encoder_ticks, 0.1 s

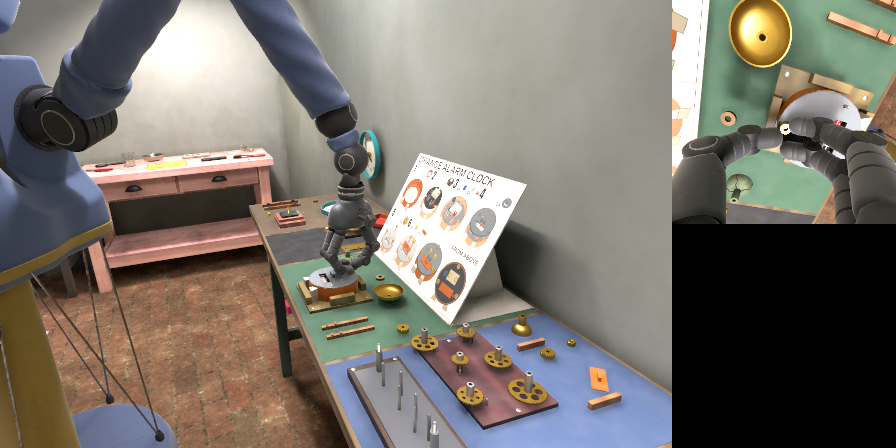R joints 16 131 -81 112 -25 21 -49, 145 -875 852, -2 5 -100, -72 69 4, 1, tips 0 -13 158, 15 15 161, -15 6 158. Torso joints 630. Base. Camera -760 -1134 1281, 90 29 -32, 29 -96 -6
2229,3538,1129,3326,1761,2291,1494,1,0,-13,158,15,15,161,-15,6,158,630,0,0,2048

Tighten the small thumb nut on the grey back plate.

2274,3529,1129,3317,1709,2291,1761,0,0,-8,155,15,7,158,-15,6,158,630,0,0,2048
